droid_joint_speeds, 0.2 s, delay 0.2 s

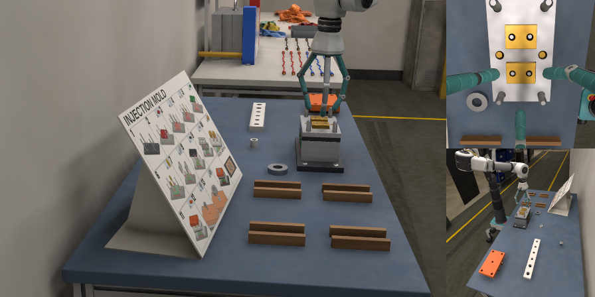R joints 92 67 -108 116 81 -75 -99, 502 -353 150, 2 -2 -100, -87 50 -2, 64, tips 0 -37 199, 34 20 199, -34 19 200. Torso joints 473. Base. Camera 625 1095 532, 9 -94 -33, -100 -10 1

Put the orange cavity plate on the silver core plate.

[0.00, 0.00, 0.00, 0.00, 0.00, 0.00, 0.00, 0.64, 0.000, 0.000, 0.000, 0.000, 0.000, 0.000, 0.000, 0.000, 0.000, 0.000, 0.000, 0.000, 0.00]
